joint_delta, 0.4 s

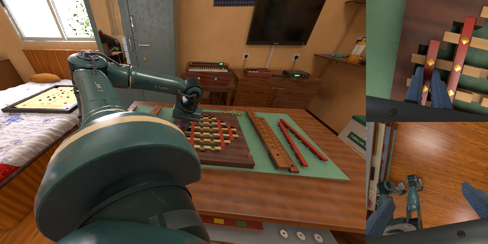R joints -7 130 35 98 -45 104 -151, 350 -329 1141, 0 0 -100, 0 -100 0, 110. L joints 47 109 -59 119 -98 81 74, 274 539 848, -4 26 -96, 85 -50 -17, 13. Torso joints 284. Base. Head 66 35. Camera 65 80 1230, 34 75 -57, 91 -41 0

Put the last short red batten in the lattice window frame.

L500506491508491481512494 B500500500
